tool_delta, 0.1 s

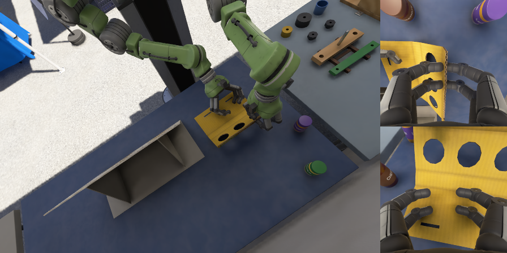R 24 637 322, 50 68 -54, -74 0 -68, 42, tips 18 -29 131, 18 29 131, -18 29 130, -18 -28 130. L 106 569 241, 2 100 -3, 53 -3 -84, 0, tips 18 8 128, 18 -7 127, -18 -7 127, -18 8 128. Base. Camera 655, -22 90 37, 97 23 0

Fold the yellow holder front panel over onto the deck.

R486501510500499501501t500500500i500500500m500497503r500490505 L500503498499500500500t500491494i500516487m500516488r500485490 B500500500
